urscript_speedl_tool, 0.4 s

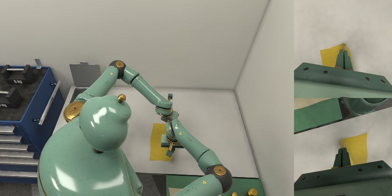R 115 1030 585, 0 100 6, -100 0 7, 2. L 122 1024 787, 23 90 36, 85 0 -53, 2. Base. Camera 1131, -1 74 68, 100 1 0

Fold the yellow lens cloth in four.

speedl(in_tool([-0.007, 0.067, 0.040, -0.01, -0.02, -0.02]), a=5) # right
rq_move(255) # right
speedl(in_tool([-0.036, -0.059, 0.026, 0.00, 0.00, 0.00]), a=5) # left
rq_move(255) # left
set_base([0.000, 0.000, 0.000])
